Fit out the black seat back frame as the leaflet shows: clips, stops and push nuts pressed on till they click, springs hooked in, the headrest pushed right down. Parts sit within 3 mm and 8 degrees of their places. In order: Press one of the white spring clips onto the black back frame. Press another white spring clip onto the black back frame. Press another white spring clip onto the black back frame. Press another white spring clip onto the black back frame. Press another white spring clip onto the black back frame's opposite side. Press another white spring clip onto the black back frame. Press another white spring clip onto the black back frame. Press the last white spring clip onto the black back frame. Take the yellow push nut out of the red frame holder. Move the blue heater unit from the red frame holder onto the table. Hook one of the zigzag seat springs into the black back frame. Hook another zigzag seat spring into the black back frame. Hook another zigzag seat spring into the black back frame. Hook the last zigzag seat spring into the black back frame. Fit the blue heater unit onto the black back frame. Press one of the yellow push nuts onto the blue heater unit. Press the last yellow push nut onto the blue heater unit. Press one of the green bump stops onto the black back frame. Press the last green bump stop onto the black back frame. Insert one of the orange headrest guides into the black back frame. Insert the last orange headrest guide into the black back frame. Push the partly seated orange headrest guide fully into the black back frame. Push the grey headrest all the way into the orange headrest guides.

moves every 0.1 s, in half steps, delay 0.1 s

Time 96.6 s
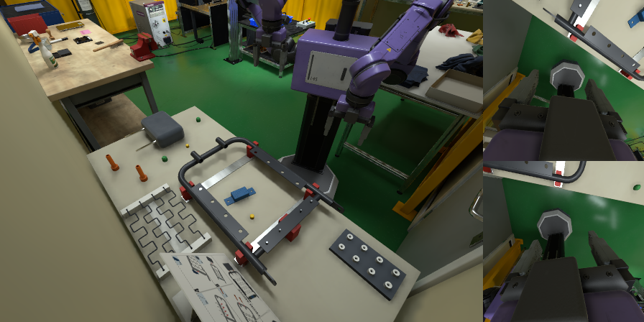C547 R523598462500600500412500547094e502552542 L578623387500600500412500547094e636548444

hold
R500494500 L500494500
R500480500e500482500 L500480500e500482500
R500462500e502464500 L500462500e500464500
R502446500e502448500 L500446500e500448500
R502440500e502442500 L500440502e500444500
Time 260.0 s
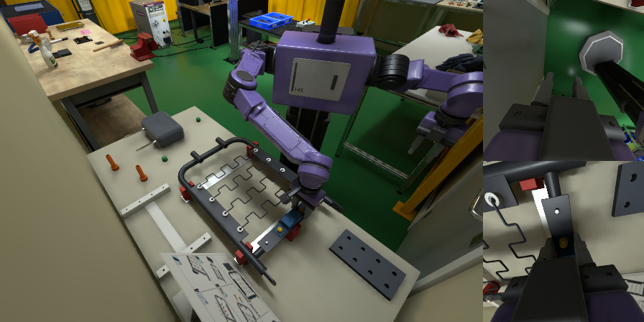C547 R546669347500600500567500426040e496591411 L636629372500600500432500574040e700600420

R500484500
R496464502
R479442512500504500500
R455432527500506500500e443454524
R418436547500510500500e409448542
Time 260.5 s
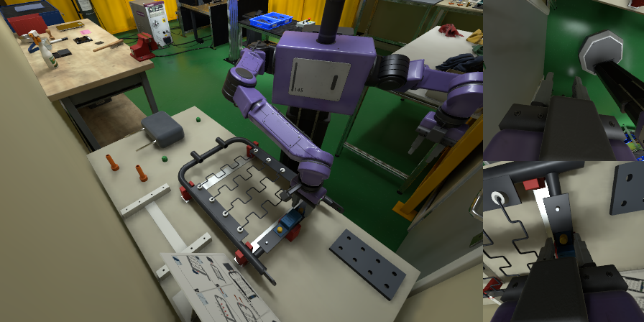C547 R545664348500600500567500426040e495588412 L636629372500600500432500574040e700600420

R390448567500514500500e385454560
R369462578502518500500e375458577
R360474583502520500500e378468587
R358484585502520500500e383478598
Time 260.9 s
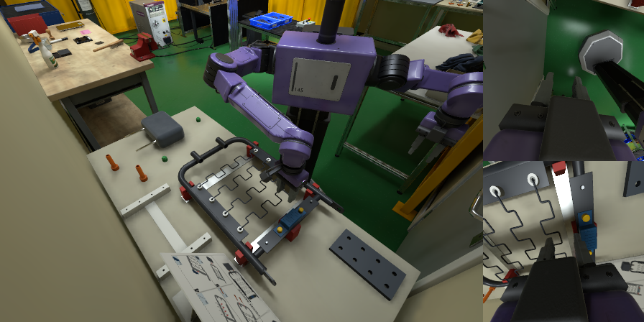C547 R530655356500600499561499421040e478580420 L636629372500600500432500574040e700600420

R358492585502520500506e392488605
R356496585502520500500e399500612
R356500585502520500500e411506617
R356504587502520500500e420512622
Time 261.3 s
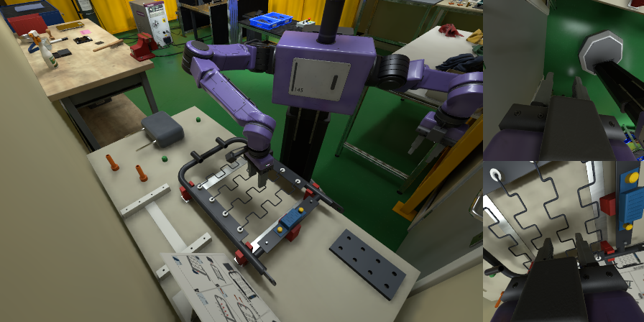C547 R507653370500600499552499415046e460577437 L636629372500600500432500574040e700600420

R356506587502520500500e430522625
R356508587502520500500e440530630
R356510585502520500500e452538628
R356514585502520500500e464540625
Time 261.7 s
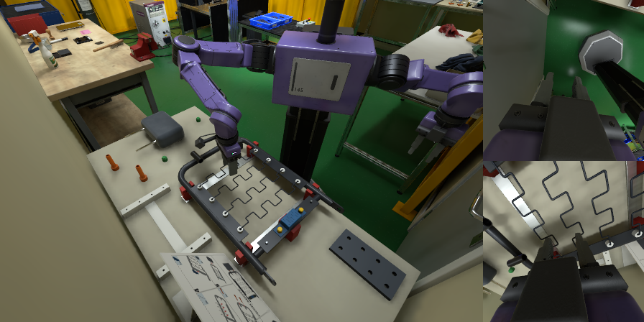C547 R483653384501600499542499409046e447580458 L636629372500600500432500574040e700600420

R358518585502520500500e475544620
R358520585502520502500e483552617
R358522585502520502500
R358526585502520502500
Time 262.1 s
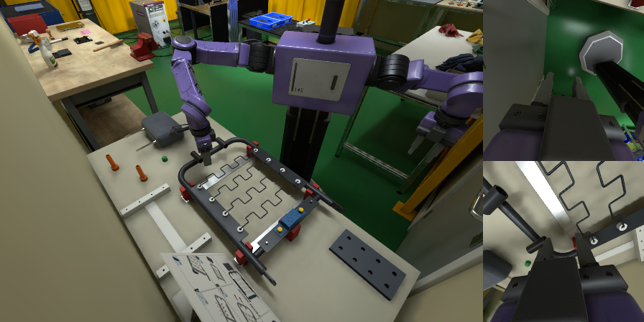C547 R460655397501600499532499405046e442588478 L636629372500600500432500574040e700600420

R356528585502520500500
R358534583502520500500
R358542583502520500500
R362552582502522502500
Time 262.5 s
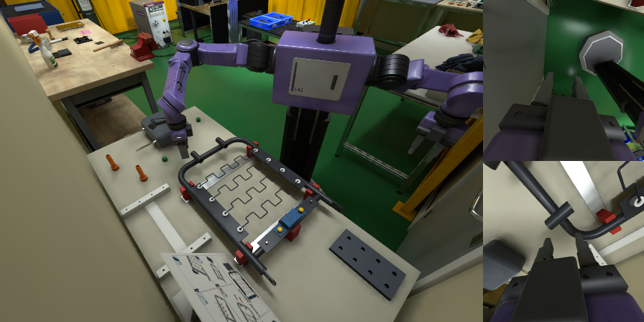C547 R434660412501600499519499402046e442597496 L636629373500600500432500574040e700600420

R367560580502520502500
R384572572502520502500
R403580560502516502500
R435576539500512502500
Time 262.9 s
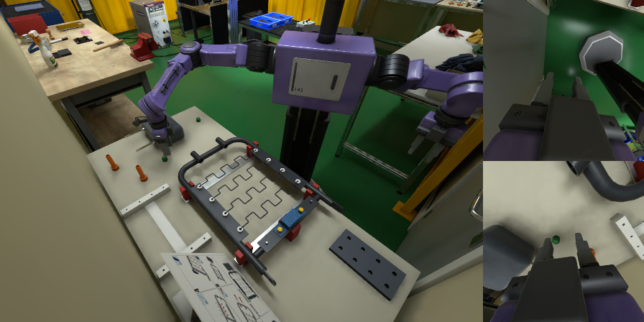C547 R416668423501600500509500400046e444600501 L636629373500600500432500574040e700600420

R461564522
R483540510500504502500
R494520503
hold
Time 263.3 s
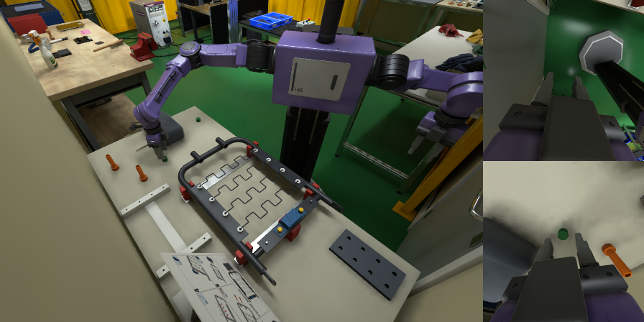C547 R407679428500600500504500400046e443600500 L635629372500600500432500574040e700600420

hold
hold
R500512500
R500522500
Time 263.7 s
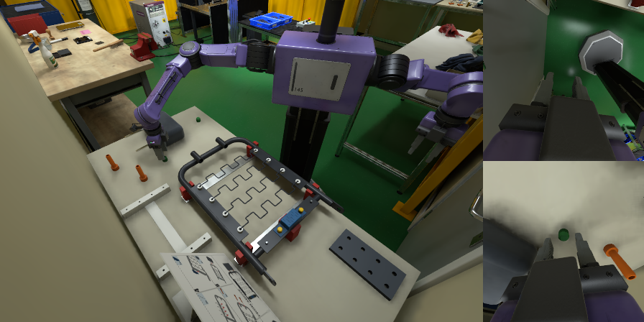C547 R407681428500600500503500400046e443600499 L636629372500600500432500574040e700600420

R500534500
R500536500
R500536500
R500530500
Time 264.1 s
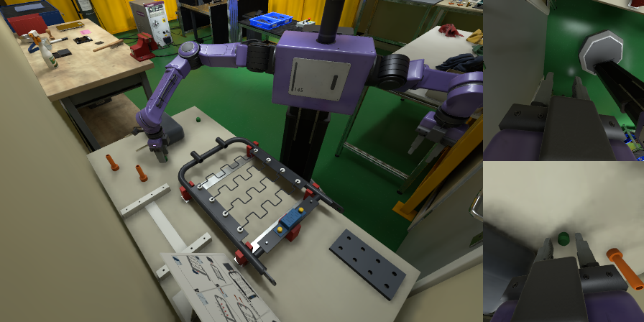C547 R407686428500600500503500400046e443599497 L636629372500600500432500574040e700600420

hold
R500508502500500500460
R500502500500500500460
R500500500500500500466
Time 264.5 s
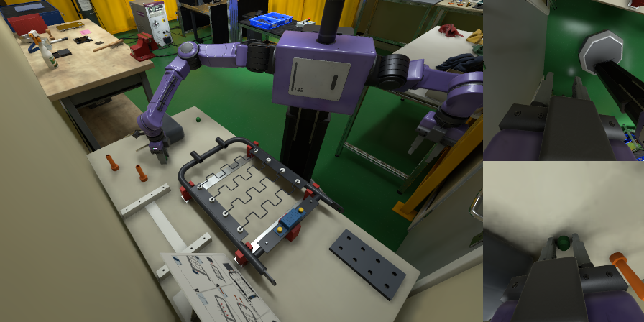C547 R407689428500600500503500400022e442599496 L636629372500600500432500574040e700600420

hold
R500498500
R502482498
R507460495
R524434480500498500500
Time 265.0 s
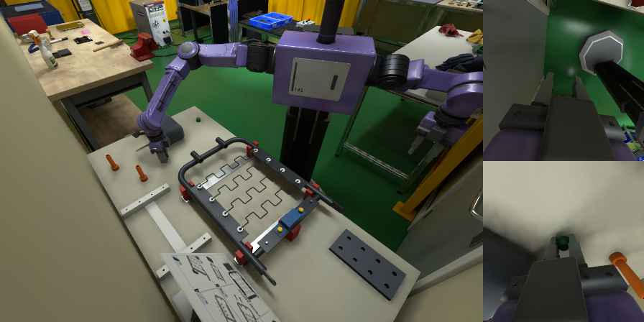C547 R407686428500600500503500400022e443599497 L635629372500600500432500574040e700600420

R548416463500494500500
R577412440500490500500
R601416424500488500500
R618428414502488500500
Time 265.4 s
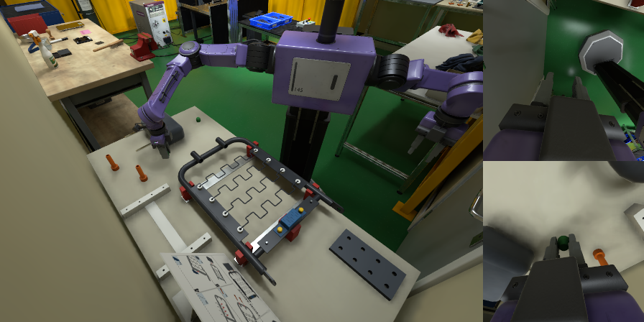C547 R415675422500600499507499400022e443599499 L636629373500600500432500574040e700600420

R628438411502488498500
R634448412500488498500
R638454412500488498500
R640460417500488498500
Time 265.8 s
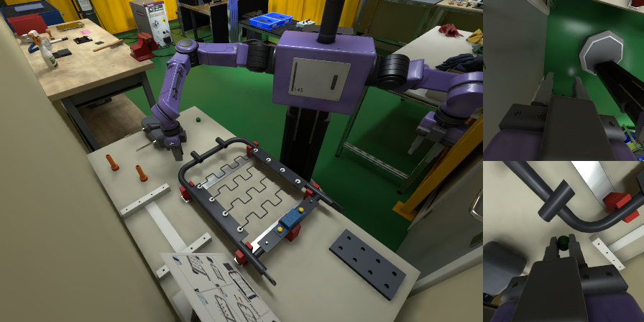C547 R436664407499600500513500401022e442594491 L636629372500600500432500574040e700600420

R642464417500488498500e504454404
R646468419500488498500e511456399
R647472421498488498500e517460395
R649474424498488500500e528456386
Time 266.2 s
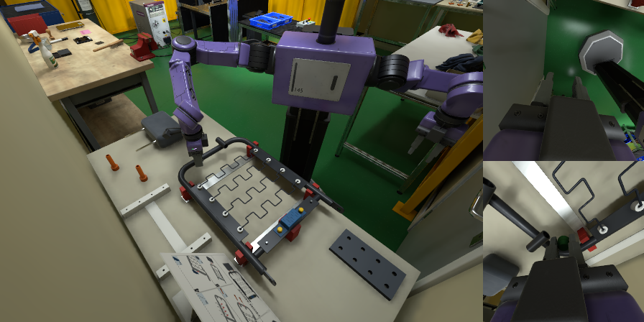C547 R462658392499600501521501402023e443585472 L636629372500600500432500574040e700600420

R651476426498488498500e537458385
R653478428500488500500e547460382
R653480428500488498500
R654484430498488498500
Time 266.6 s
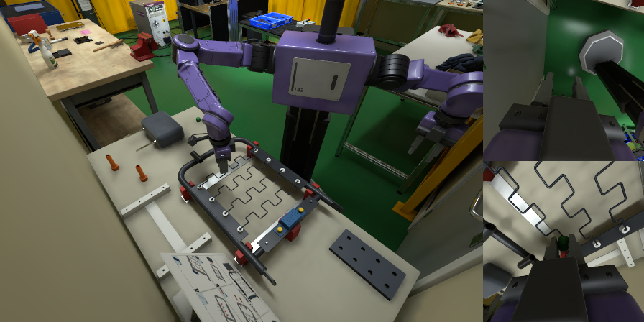C547 R483654382499600500526501404022e447580458 L636629372500600500432500574040e700600420

R656486434498488498500
R658488437498488498500e584482394
R657490441498488500500e594488397
R661494443498488498500e601498402
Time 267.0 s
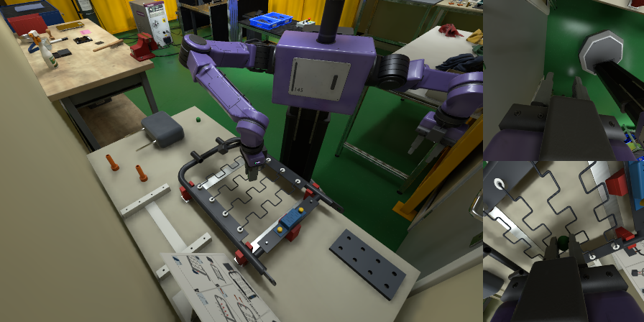C547 R508652371499600500533501406022e459574439 L636629372500600500432500574040e700600420

R661498445498488498500e608502409
R662504449500488498500e616512414
R660512453498488498500e621520423
R651526460498488498500e618528434
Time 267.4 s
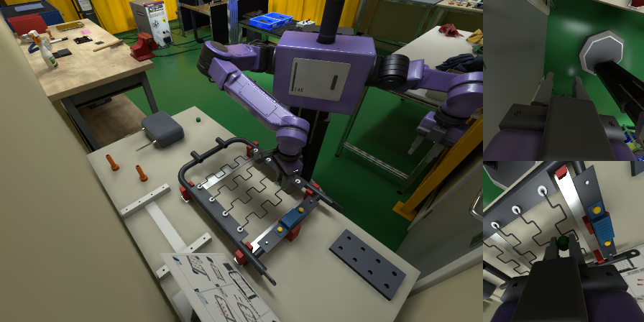C547 R537652362499600501540501408022e482575420 L636629372500600500432500574040e700600420

R634536468498490498500e608536447
R597544478498492498500
R560544486
R527532493
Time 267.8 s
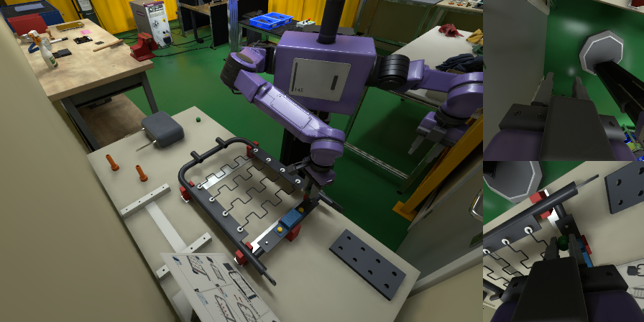C547 R554658358499600501545501410022e495579414 L636629372500600500432500574040e700600420

hold
hold
hold
hold
R500512500
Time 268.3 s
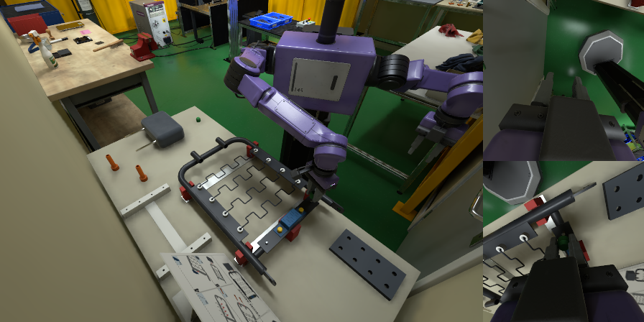C547 R557661357500600500545500411022e498582412 L636629372500600500432500574040e700600420

R500526500
R500536502
R500538502
R500534500
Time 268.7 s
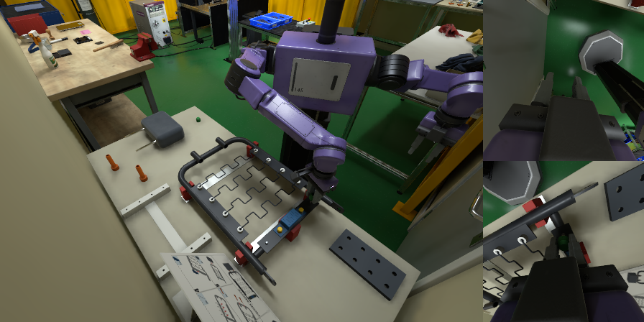C547 R557665357500600500545500411022e498584412 L636629372500600500432500574040e700600420

R500530500
R500526500
R500522500
R500516500
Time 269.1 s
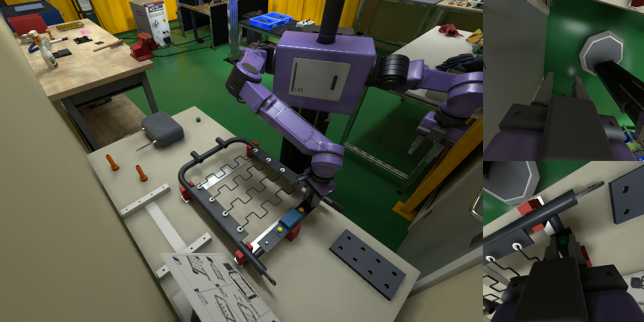C547 R557669357500600500545500411022e499586411 L636629372500600500432500574040e700600420

hold
hold
hold
R500508500
R500502500
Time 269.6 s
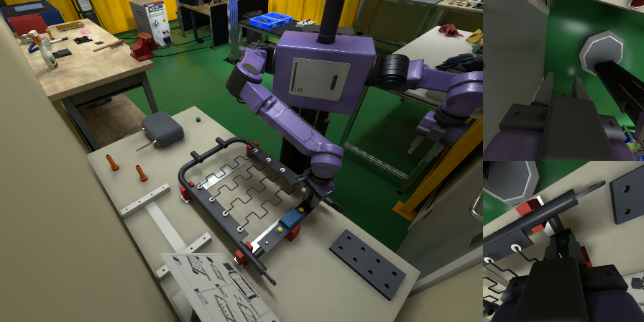C547 R557670357500600500545500411022e499586411 L636629373500600500432500574040e700600420

R500500500e496506500
R500498500
hold
hold
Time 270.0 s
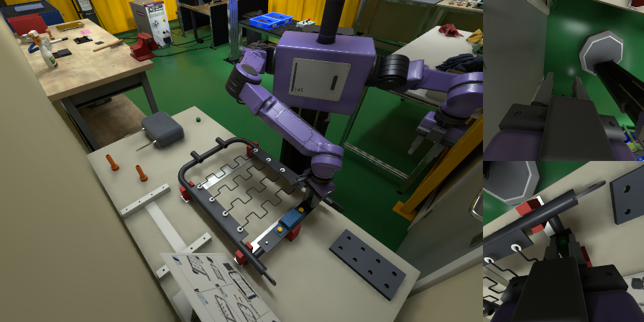C547 R557670357500600500545500411022e499586411 L636629372500600500432500574040e700600420

hold
hold
hold
R500500500500500500524
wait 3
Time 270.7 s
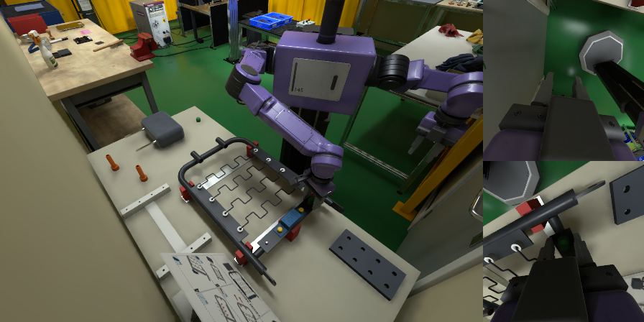C547 R557670357500600500545500411047e499587411 L636629372500600500432500574040e700600420

hold
R502500502e520474498
Re534450502
Re550430505
Re557428510
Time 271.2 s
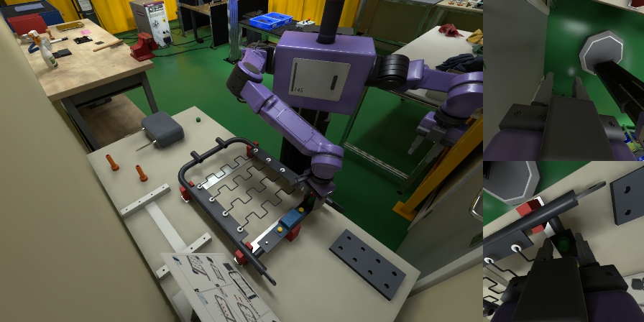C547 R557670357500600500545500411047e501583411 L635629372500600500432500574040e700600420

Re565432513
Re569442514
R496490498e553454514
R498474498e527466513
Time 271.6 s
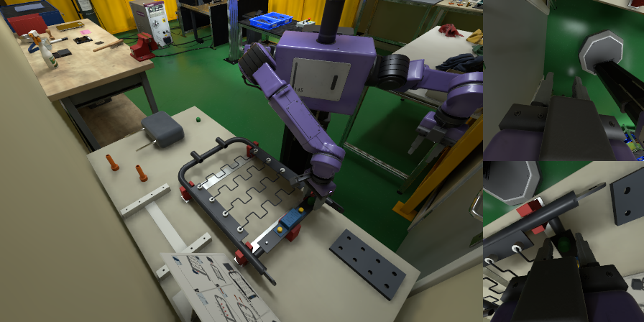C547 R557670357500600500545500411047e511572413 L636629372500600500432500574040e700600420

R487452505500502502500e498462516
R470434519500508504500
R438428537497518506500
R405436560497532510500
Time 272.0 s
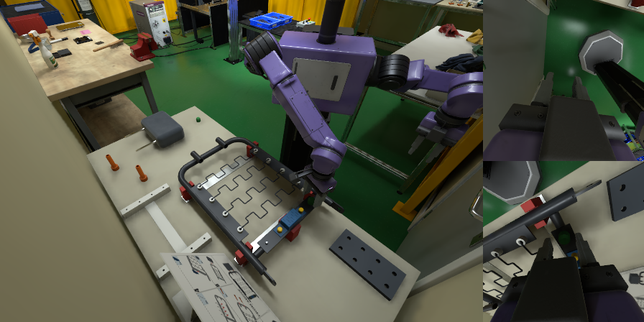C547 R555664358499600500544500410047e513565416 L636629372500600500432500574040e700600420

R381450578497542512500
R369464590498548514500
R367474598498550514500
R366482604500550516500
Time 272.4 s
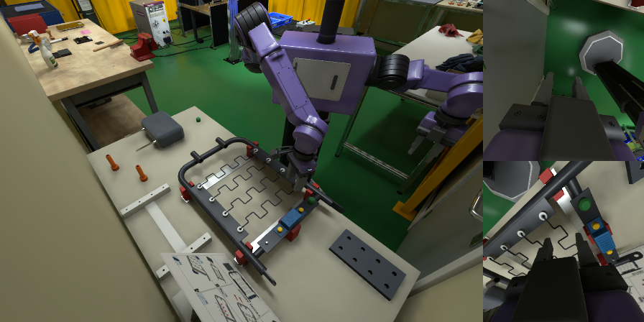C547 R539654368494600498525499403047e505550427 L636629372500600500432500574040e700600420

R370488609500550516500
R371492611502550516500
R373496613502550516500
R375498615504550517500
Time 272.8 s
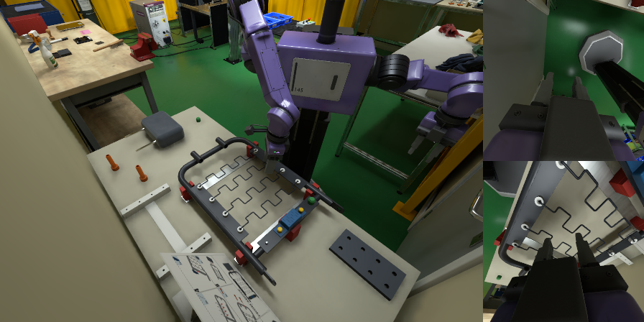C547 R517652385485599500497499400047e501538440 L636629372500600500432500574040e700600420

R376500619504550517500
R378502622506550515500
R382504624506550515500
R384506626508550515500
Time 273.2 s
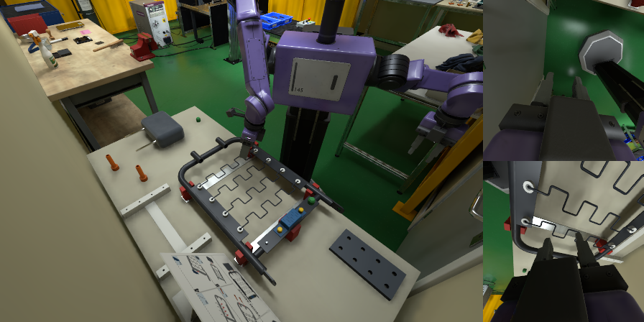C547 R497652404478597506470499405047e500532451 L636629372500600500432500574040e700600420

R387510629510550515500
R391512631510550515500
R393514633511550513500
R397516636511550513500
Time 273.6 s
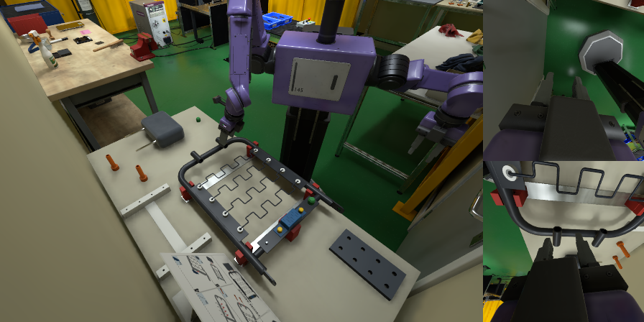C547 R479653424474595517444500417047e500529458 L636629373500600500432500574040e700600420

R399520638513550513500
R403522638513550511500
R407526639515550512500
R412530639515550510500
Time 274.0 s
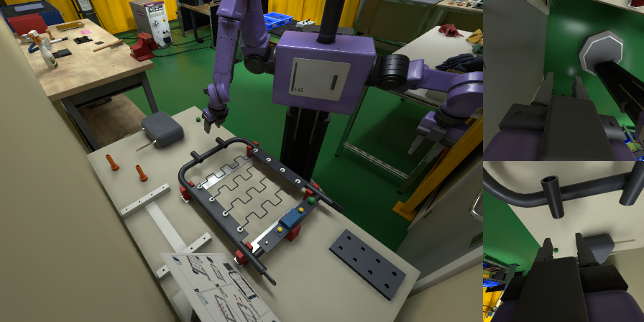C547 R462656446475592530423500436047e498530458 L636629373500600500432500574040e700600420

R416534644517550510500
R420540644515550510500
R426548645515550508500
R432556644515550506500
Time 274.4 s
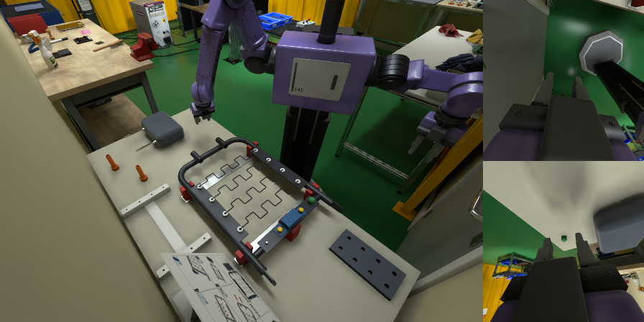C547 R448662468482589543408501460047e488535452 L636629372500600500432500574040e700600420

R443564637517546506500
R456570624516544504500
R471568601514534503500
R484558575510522503500
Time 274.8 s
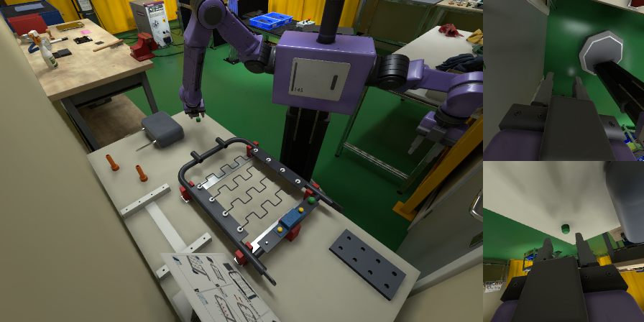C547 R438672490493584553401501486047e471547449 L635629373500600500432500574040e700600420

R493540548506512503500
R497522524
R499508508
hold
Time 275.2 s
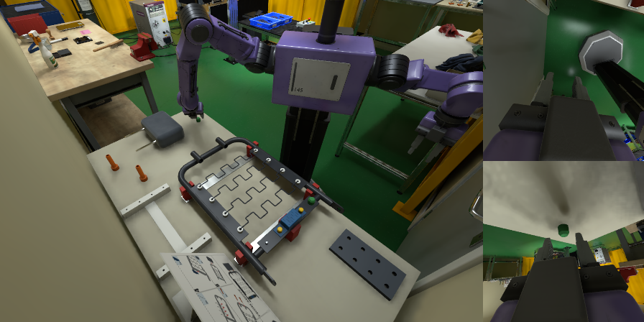C547 R436680500498582557400500497047e462557449 L635629372500600500432500574040e700600420

hold
R499510506
R497518514500498498500
R496528520
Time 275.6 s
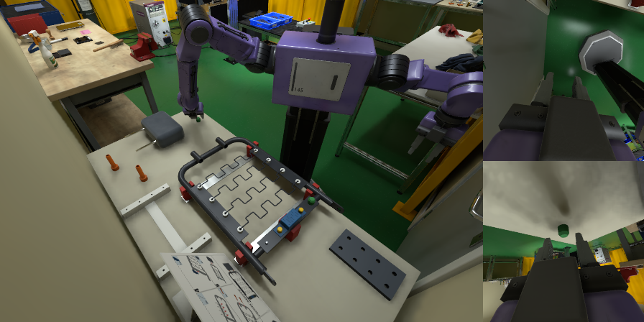C547 R436680501498582557400500497047e462557449 L636629372500600500432500574040e700600420

R496530522
R498528520
R500524518
hold
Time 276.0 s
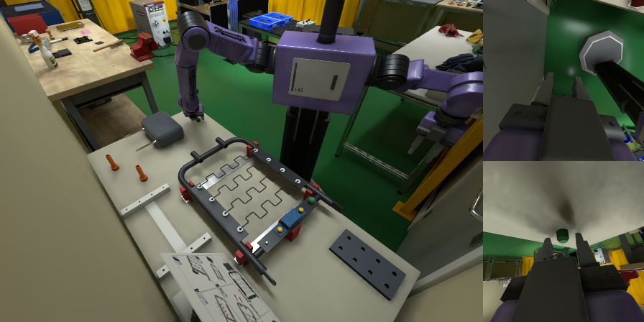C547 R436685504498582557400501496047e458563448 L635629373500600500432500574040e700600420

R501508506500500500460
R500502502500500500460
R500500500500500500471
hold
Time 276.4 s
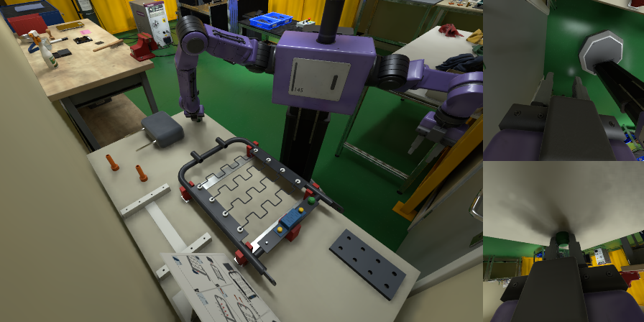C547 R436687505498582557400501496022e458564448 L636629372500600500432500574040e700600420

R500496500
R500482496
R503464488500498500500
R510446459500486500500
R520436426500472500500
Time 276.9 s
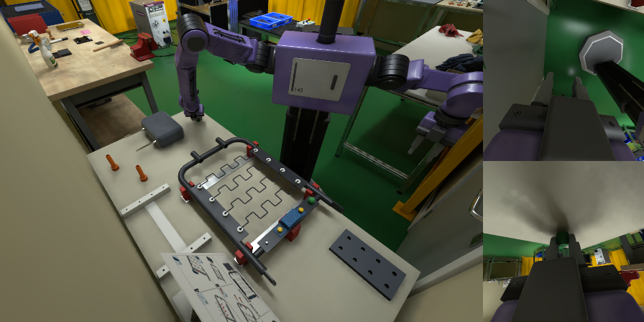C547 R436683504498582557400500496022e461560448 L635629373500600500432500574040e700600420

R530434389500458500500e603432445
R537438365500448500500e621434443
R542448354500444500500e628442450
R544456350500440500500e627450461
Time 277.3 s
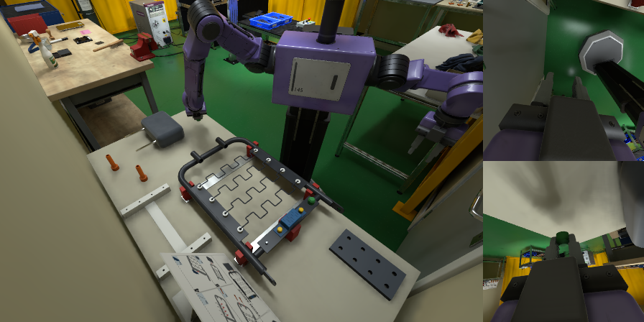C547 R440674489487582556403500476022e474551441 L636629372500600500432500574040e700600420

R547460346500440498500e621456477
R547464344500438498500e610458492
R549466342500440498500
R551468341500440500500
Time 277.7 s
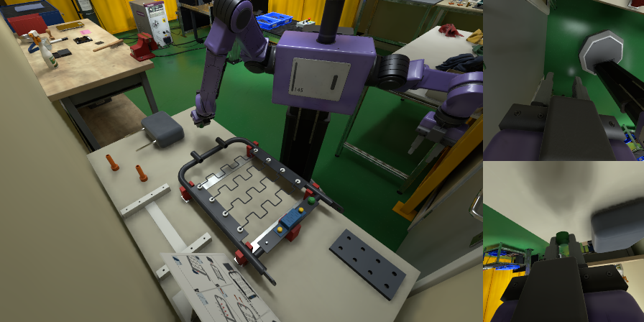C547 R447667465469582548416500445022e494543436 L636629372500600500432500574040e700600420

R552470339498440500500
R554472339498438500500
R558474339498438498500
R560474338498438498500
